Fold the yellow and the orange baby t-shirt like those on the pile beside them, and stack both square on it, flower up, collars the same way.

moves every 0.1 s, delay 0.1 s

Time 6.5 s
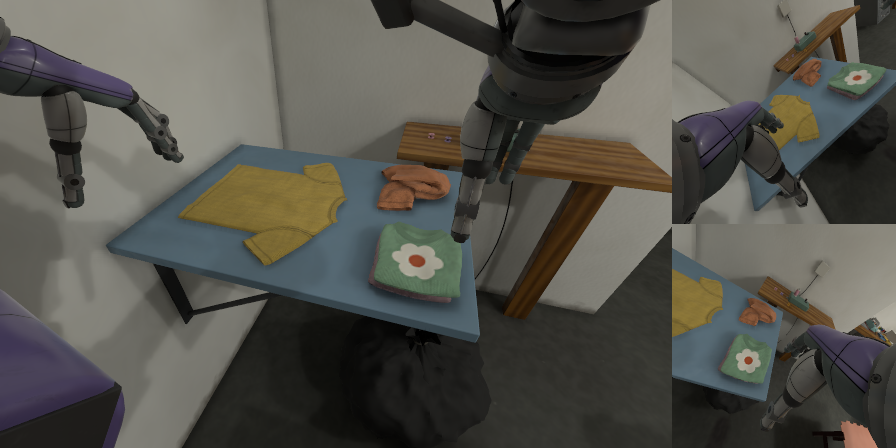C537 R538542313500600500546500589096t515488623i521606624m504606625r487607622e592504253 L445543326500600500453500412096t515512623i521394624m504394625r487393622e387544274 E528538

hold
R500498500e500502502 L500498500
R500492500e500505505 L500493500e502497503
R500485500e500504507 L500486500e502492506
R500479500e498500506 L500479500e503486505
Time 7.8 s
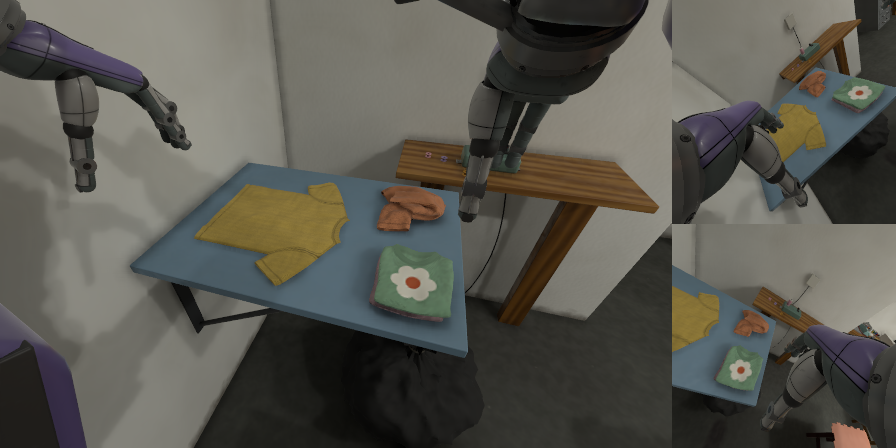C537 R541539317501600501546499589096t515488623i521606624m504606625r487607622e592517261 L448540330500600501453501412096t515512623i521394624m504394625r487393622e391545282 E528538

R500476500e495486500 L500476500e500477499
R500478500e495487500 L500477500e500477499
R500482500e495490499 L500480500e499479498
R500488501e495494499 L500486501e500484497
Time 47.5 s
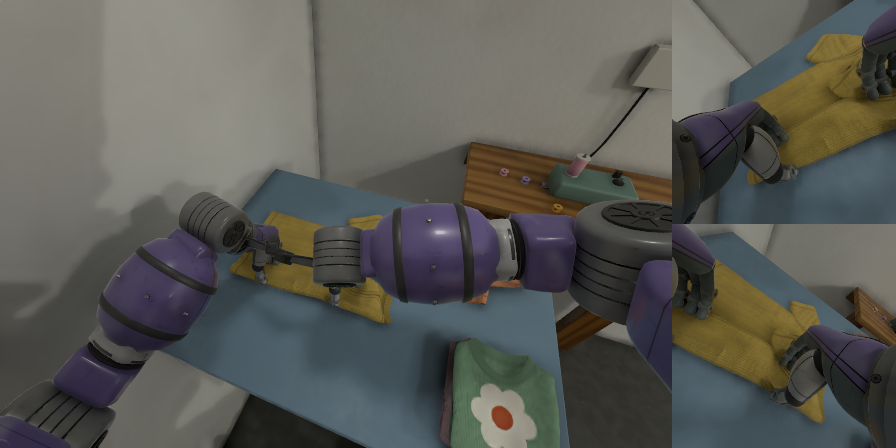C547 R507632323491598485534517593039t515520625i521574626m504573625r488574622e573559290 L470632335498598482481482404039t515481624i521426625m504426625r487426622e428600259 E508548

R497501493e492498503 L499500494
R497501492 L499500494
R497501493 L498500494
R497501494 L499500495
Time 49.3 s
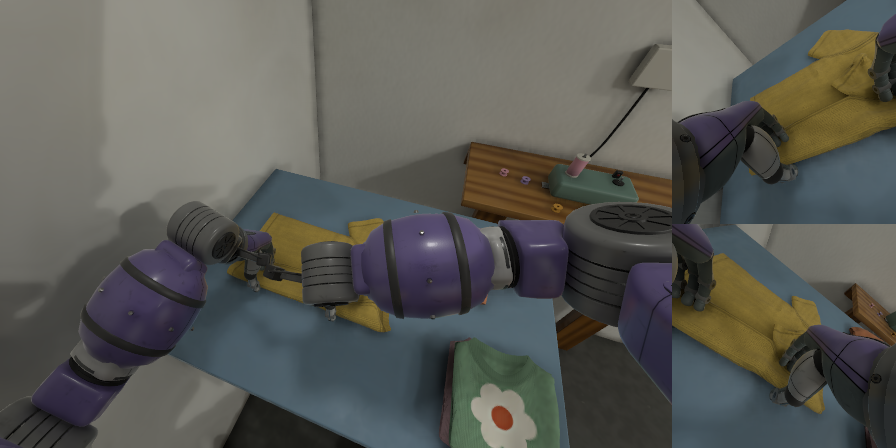C547 R506630316494598484535517592039t515520625i521574626m504573625r488574622e573559290 L467631331497598483482483403039t515481624i521426625m504426625r487426622e424599256 E508548

R505487502502500499500 L493488504502500499500
R505489507502499499500 L494490508
R506491513502499499500e504490502 L495492512502500500500
R509493520502499499500e505489502 L496492518502500500500
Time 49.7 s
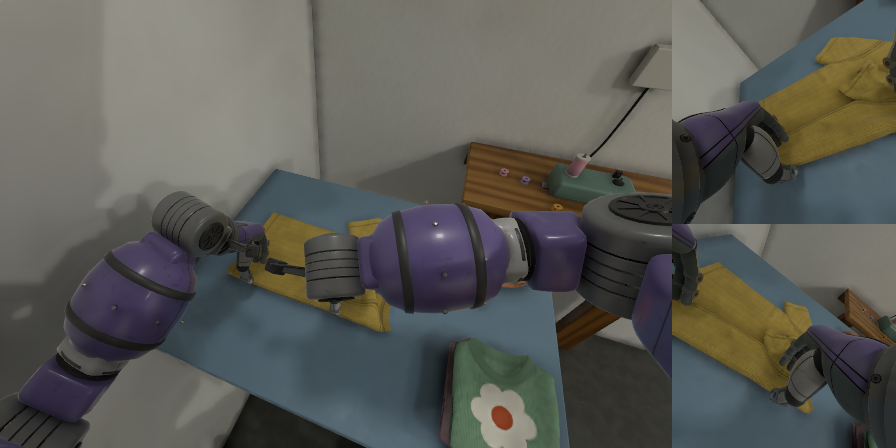C547 R508626317495599486535514593039t515520625i521574626m504573625r488574622e574556290 L464626333498599485481485403039t515481624i521426625m504426625r487426622e423598257 E508548

R511494527502499499500e506490501 L498492524503500500500
R513495532502499499500e506491500 L501494528
R514495535503499500500e505492500 L503495531503500499500
R514497535503498500500e504494501 L504497531503501499500
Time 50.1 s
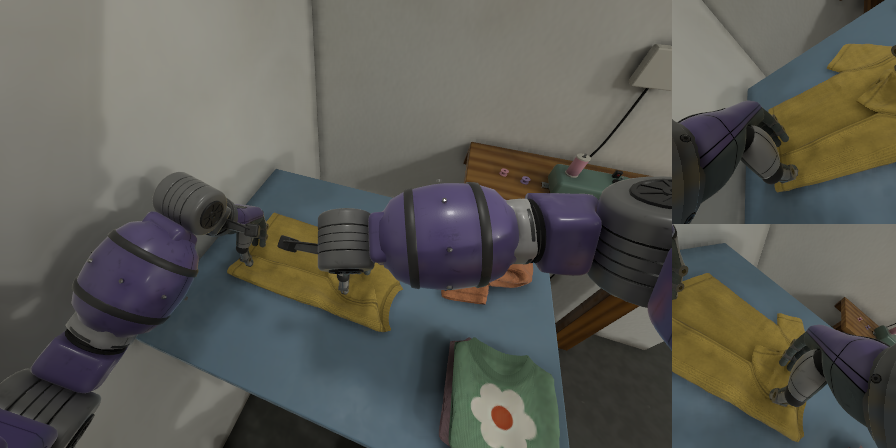C547 R513623329497599489534511594039t515520625i521574626m504573625r488574622e577552291 L463623344498599488482488402039t515481624i521426625m504426625r487426622e426596265 E508548

R513499533503498499500e502496501 L504499529503500499500
R512500531503497499500e500497501 L504500527503500500500
R511500530503497499500 L505501526504500500500
R511503528503497499500 L505504524503500500500
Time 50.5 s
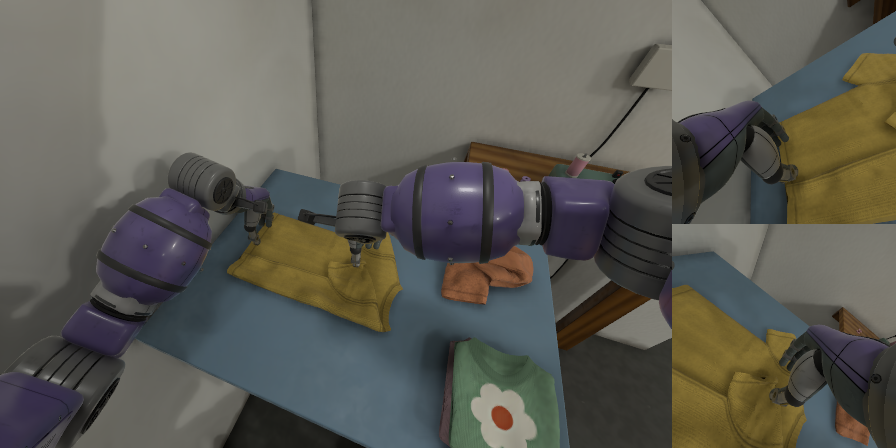C547 R518622343498600493530507595039t515520625i521574626m504573625r488574622e577550291 L465623356499600492481492402039t515481624i521426625m504426625r487426622e430593273 E508548

R509504527503497499500 L506504523503500499500
R508504525503497500500 L506504522503500499500
R507504524503497500500 L506505520503500499500
R507505522503497499500 L506506518503500500500
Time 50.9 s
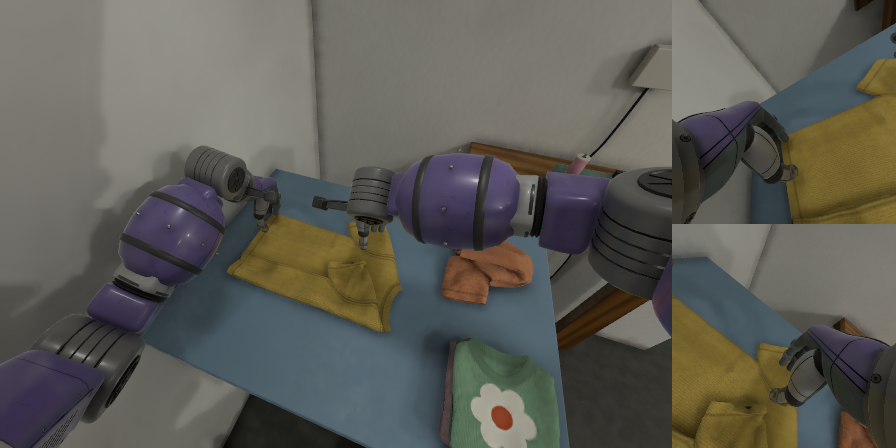C547 R522624354499600497526504596039t515520625i521574626m504573625r488574622e576551291 L468625366500600496481496402039t515481624i521426625m504426625r487426622e435592278 E508548

R506506520e493501502 L505506517503500500500
R505505516502498500500e493500503 L505506514
R504504513 L504505511
R503502508 L503502506501500500500
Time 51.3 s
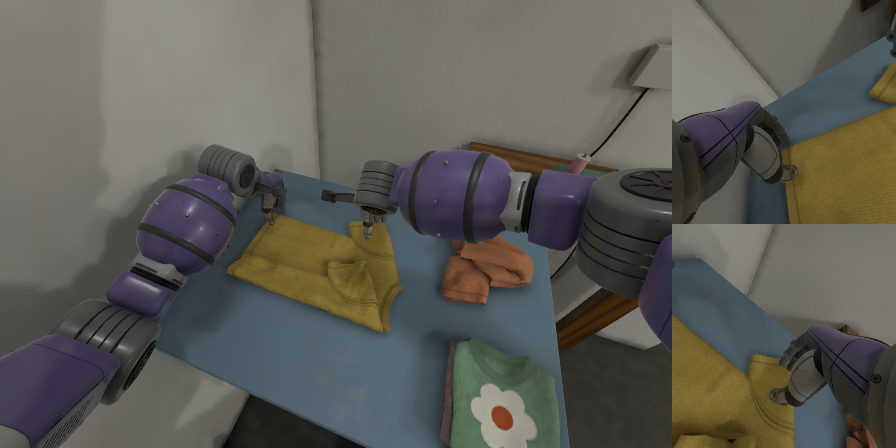C547 R524626362500600499523501597039t515520625i521574626m504573625r488574622e573552292 L470627373500600499481499402039t515481624i521426625m504426625r487426622e438590281 E508548

L501502502
hold
hold
R500500503500498500500
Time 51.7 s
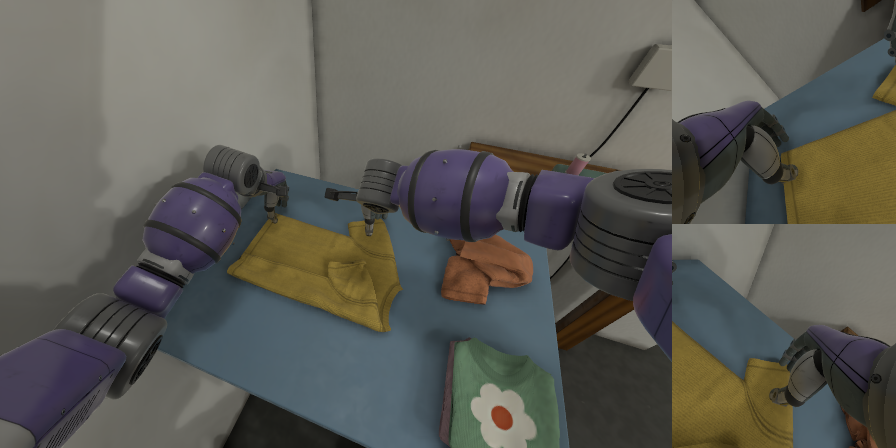C547 R524626364499600500523500597039t515520625i521574626m504573625r488574622e573552292 L470628374500600500481500402039t515481624i521426625m504426625r487426622e439590282 E508548

R501501506500497500500
R500501509499496500500
R500502510498495500500
R500503511498494500500
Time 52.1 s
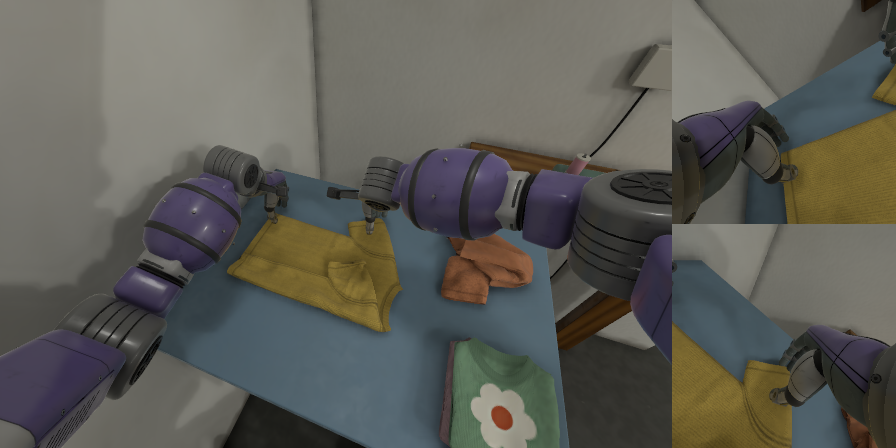C547 R524627366500600499518501598039t515520625i521574626m504573625r488574622e571552293 L470628374500600500481500402039t515481624i521426625m504426625r487426622e439590281 E508548

R501504511499493500500
R501505510499492500500
R501506509498493500500
R501507508499493500500
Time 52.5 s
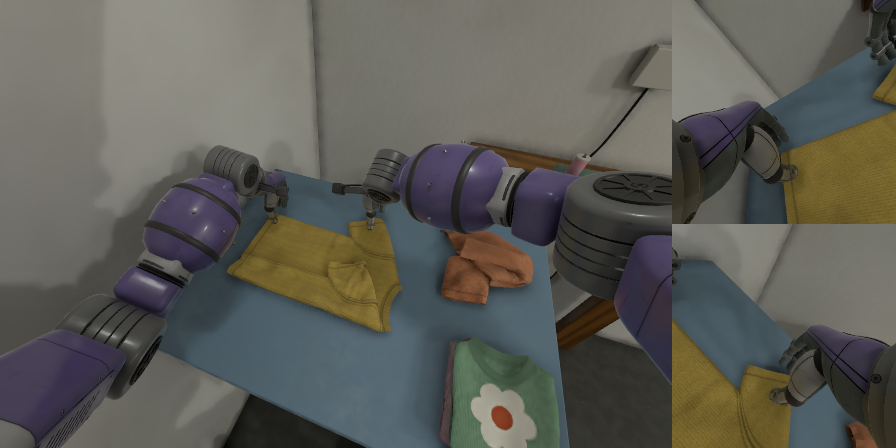C547 R525629371500600496508504600039t515520625i521574626m504573625r488574622e568554293 L470628374500600500481500402039t515481624i521426625m504426625r487426622e439590281 E508548

R500507507499494501500
R500509504500496501500
R500510503500497500500
R499510502
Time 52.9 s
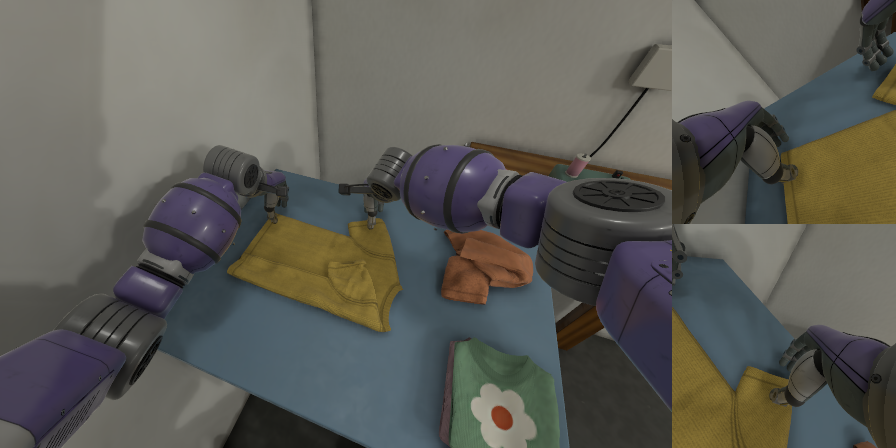C547 R525632373500600495500505600039t515520625i521574626m504573625r488574622e565556293 L470628374500600500481500402039t515481624i521426625m504426625r487426622e439590281 E508548

R499509502500498500500
hold
hold
hold
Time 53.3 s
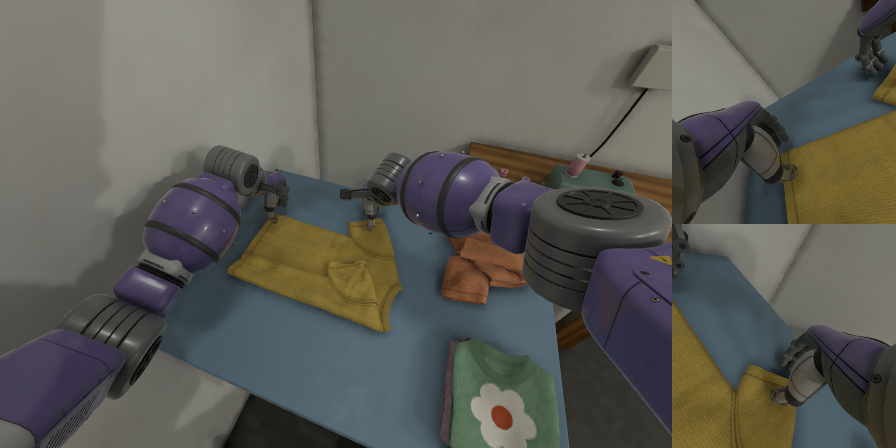C547 R525634374500600495498505600038t515520625i521573625m504573625r488574622e563557293 L470628374500600500481500402039t515481624i521426625m504426625r487426622e439590282 E508548

R500503498t500506500i500495500m500495500r500495500
R500503497
Rm500495500r500494500
R501503496t499505500i500494500m500495500r500494500
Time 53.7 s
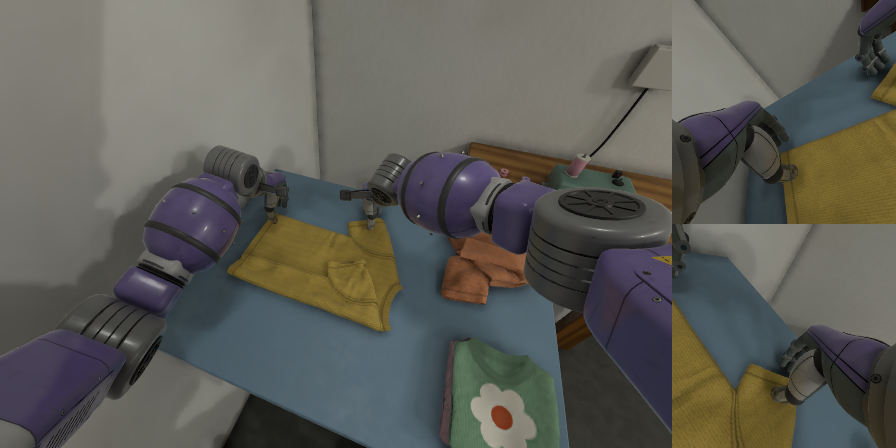C547 R524634374500600496498504600030t516524625i521571626m504569625r488570622e564557293 L470628374500600500481500402039t515481624i521426625m504426625r487426622e439590282 E508548

R501503496t499505500m500495500r500494500
R501503496t500505500i500494500m500495500r500494500
R501503496500500499500t500505500i500493500m500495500r500494500
R501503496t500505500i500493500m500495500r500494500
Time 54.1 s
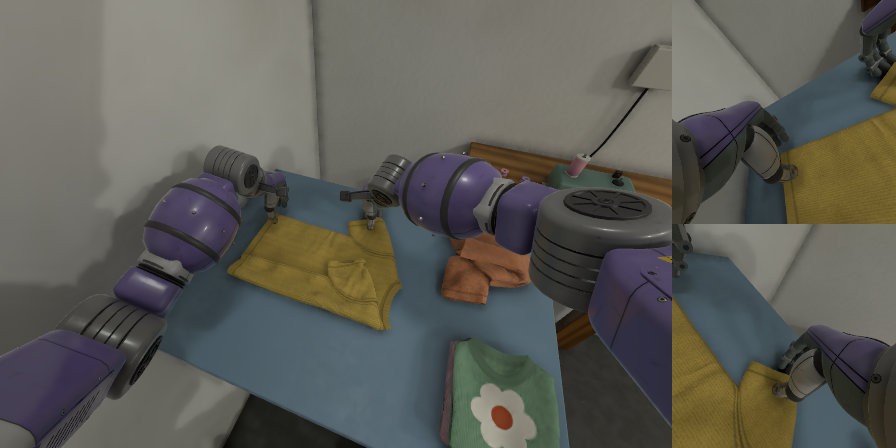C547 R525634373500600496498504600020t515529625i521567626m504563625r488563622e565557292 L470628374500600500481500402039t515481624i521426625m504426625r487426622e439590282 E508548

R500503496t500505500i500493500m500495500r500494500
R501503496t500506499i500492499m500495500r500494500
R501503496t500506500i500492499m500495500r500494500
R501503496500500500500t500506500i500492500m500495500r500494499
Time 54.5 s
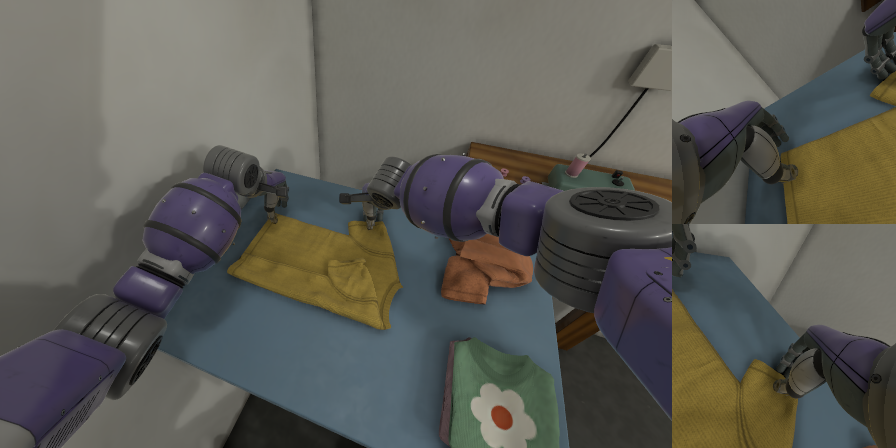C547 R525634372500600496498504600008t515535625i521559626m504557626r488555622e567557292 L470628374500600500481500402039t515481624i521426625m504426625r487426622e439590282 E508548

R501503497t500505500i500494500m500494500r500494499
R501503497t500506499i500493499m500494499r500495500
Rt500507499i500493498m500494499
Rt500507499m500495499
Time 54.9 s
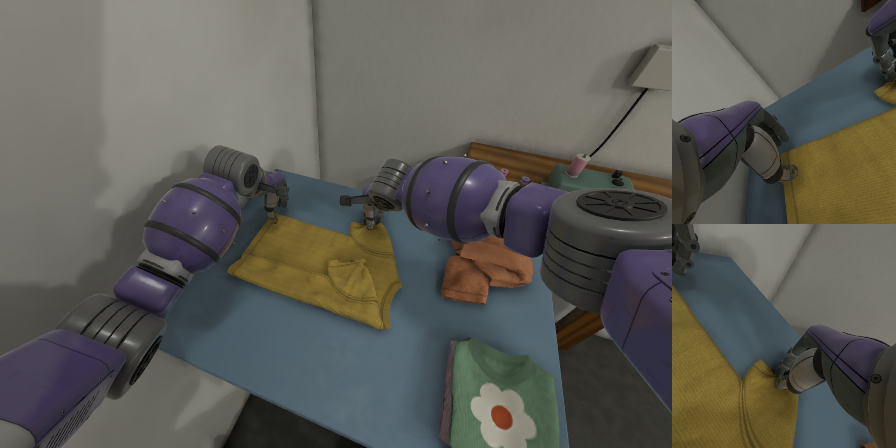C547 R525634371500600497498503600000t515539625i521553626m504551626r488548622e568557292 L470628374500600500481500402039t515481624i521426625m504426625r487426622e439590282 E508548

Rt501510497i500493498m500497499
Rt503527488i498483493m501493496
Rt505541477i497474487m501488493
Rt506544472i495472485m501487492
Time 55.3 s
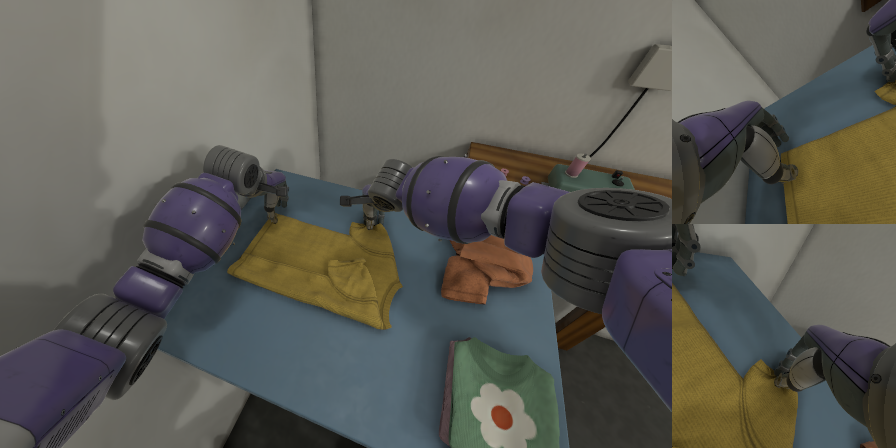C547 R525634371500600496498504600000t515542625i523551626m504549625r488547622e568557292 L470628374500600500481500402039t515481624i521426625m504426625r487426622e439590282 E508548

Rt506542473m500486492
hold
hold
Rt507541474
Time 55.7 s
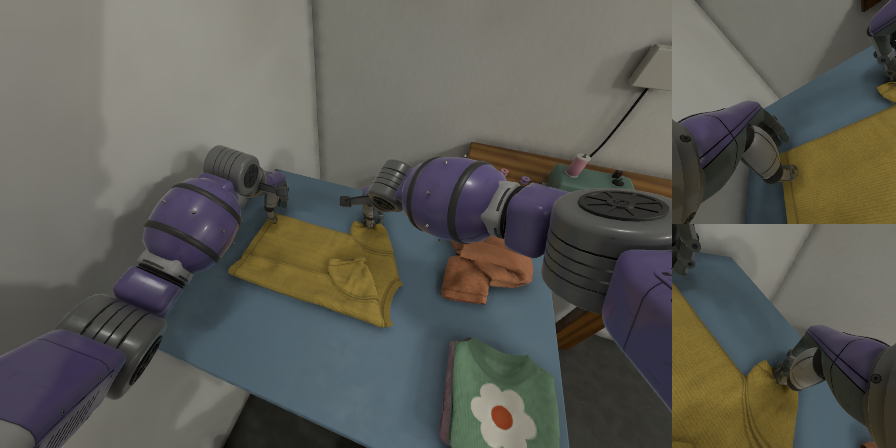C547 R524634371500600497498503600000t514545624i522547625m504550625r488547622e568557292 L470628374500600500481500402039t515481624i521426625m504426625r487426622e439590282 E508548

hold
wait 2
R501497498500501500500e504495501
R500492496501502500500e508491501
R499487494502503500500
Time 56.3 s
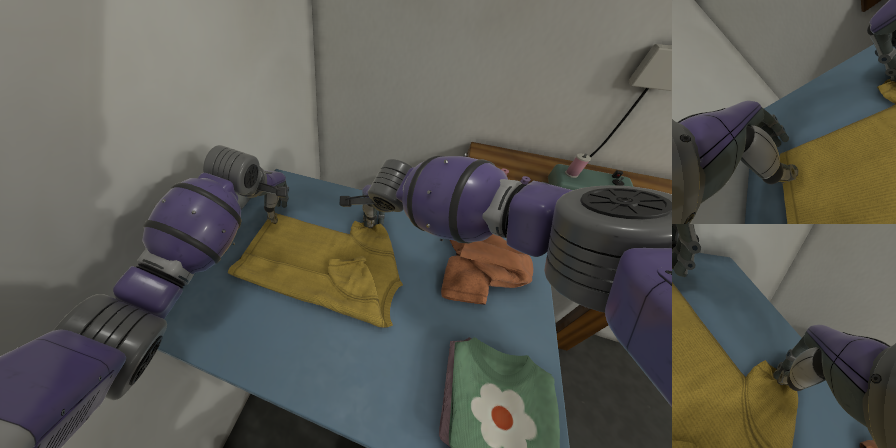C547 R524633369500600497499503600000t514545623i522547625m504550625r488547622e569555292 L470628374500600500481500402039t515481624i521426625m504426625r487426622e439590281 E508548

R498483492502503500500 L500499500
R497482490502503500500
R496482488502504500500
R495482485503504500500
